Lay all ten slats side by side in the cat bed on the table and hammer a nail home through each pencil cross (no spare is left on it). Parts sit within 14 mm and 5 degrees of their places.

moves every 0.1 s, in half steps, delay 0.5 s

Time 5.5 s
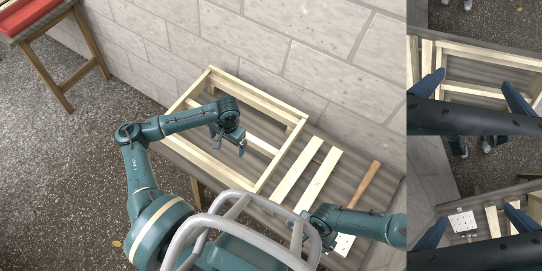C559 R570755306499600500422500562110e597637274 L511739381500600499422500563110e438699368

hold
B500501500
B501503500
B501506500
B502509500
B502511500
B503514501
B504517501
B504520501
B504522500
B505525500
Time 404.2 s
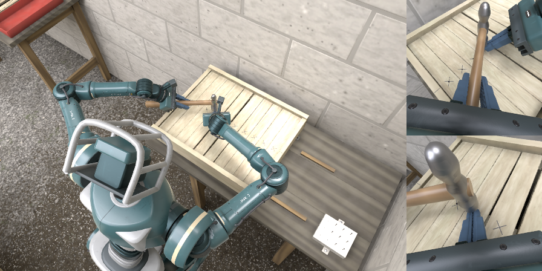C559 R501785447495571571600502505001e547733348 L473770451569572511497518402020e361731441

L518460536481500505500
L523456563466500503500
L517466550473500495500
L506486520
hold
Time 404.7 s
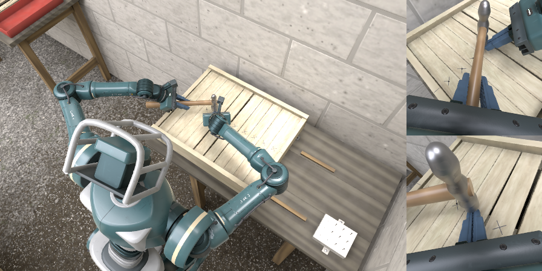C559 R501785447495571571600502505001e547733348 L472773451570571511497518402021e359732440

hold
L500498500499500497500
hold
L500496481510500495500
L503490445529500494500
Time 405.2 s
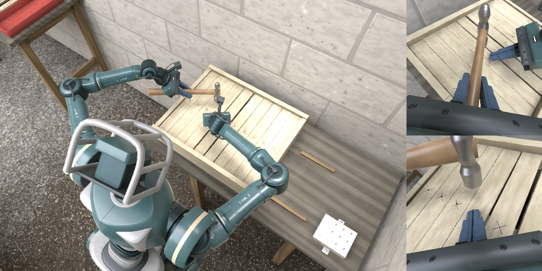C559 R501785447495571571600502505001e547733348 L476766460568573498496500400020e365731442

L508472437533500496500
L515448464518502497500
L500488493
L469580505500500496500e467522485
L460606504e459532482
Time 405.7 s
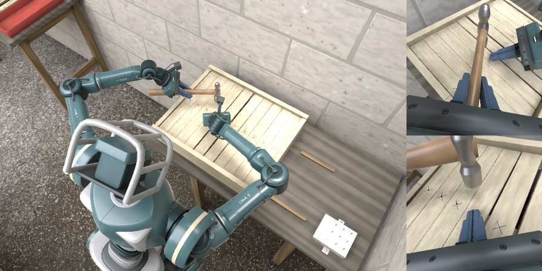C559 R501785447495571571600502505001e547733348 L476766457569572502497506400020e363730442

L482538499
L514452497
L536400498
L523438500
L480556502499500497500
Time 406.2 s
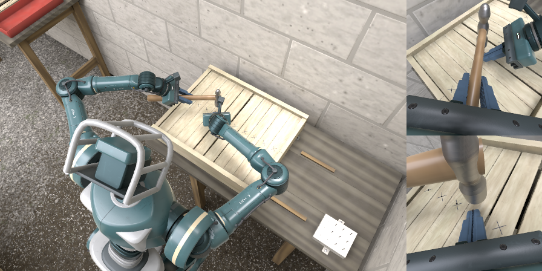C559 R501785447495571571600502505001e547733348 L473772451569571511497518402020e359732440

L460604504
L481542500
L510476518490500501500e513486506
L523456554472500504500
L523458563466500498500
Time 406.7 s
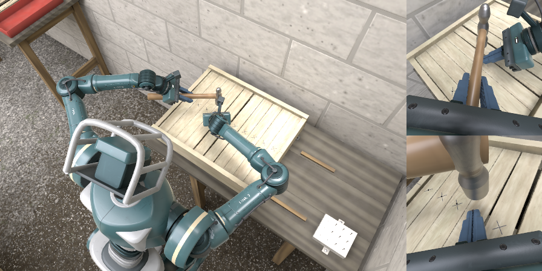C559 R501785447495571571600502505001e547733348 L476763450569571511497519402020e361731441

L510476534
L502492508496498495500
hold
hold
hold
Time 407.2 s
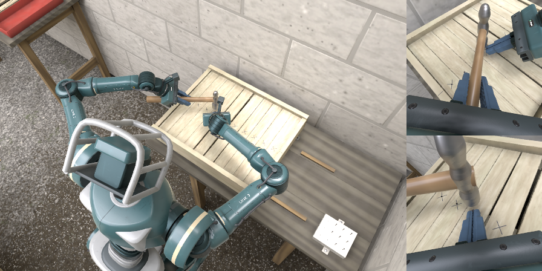C559 R501785447495571571600502505001e547733348 L475768458568574501496505400020e365730442

hold
L500500500
hold
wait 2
R500502500
R500500500497500501515
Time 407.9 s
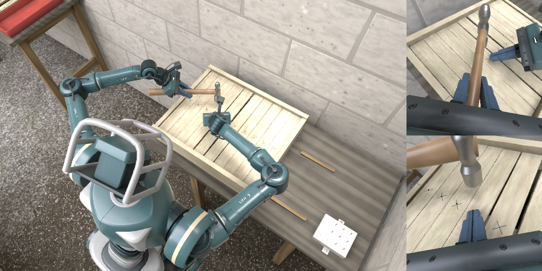C559 R501785447495571571600502505001e547733348 L476766460569573498497500400020e365731442

R500498500
R500498500500500500500
hold
hold
hold
R499498497
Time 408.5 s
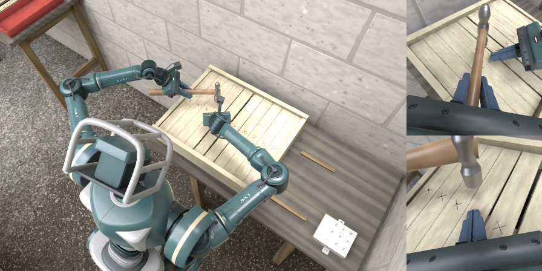C559 R501785447495572570600502505001e547732348 L476767460569573498497500400020e365731442

R499494486
R502490473503500499500
R505486465512500500500
R504484463519500500500
R503480460526500499500
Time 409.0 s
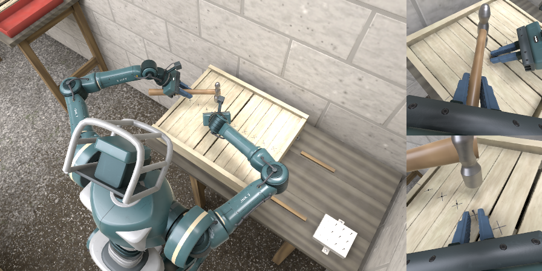C559 R501785447495571570600502505016e547732348 L476766460569573498497500400020e365731442

R503478457531500500500
R503478460528500501500
R503482469523500500500
R501490482
R501496494504500500500
